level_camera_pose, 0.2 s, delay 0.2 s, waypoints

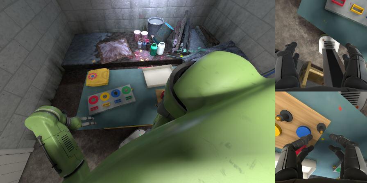R 202 722 276, -11 98 15, -82 0 -58, 44, tips 19 -30 146, 18 30 146, -18 30 147, -18 -30 147. L -332 588 76, 0 100 0, 80 0 60, 126, tips 18 74 147, 18 -74 147, -18 -74 147, -18 74 147. Base. Head -37 60. Camera 802, 0 87 49, 100 0 0
R550680319489598515418500442044t500500500i500500500m500500500r500500500 L417647269500600500580500560126t500500500i500500500m500500500r500500500 B500500500 E500500

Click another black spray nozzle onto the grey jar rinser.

R550692319489598515418500442011t500518500i500482500m500482500r500518500
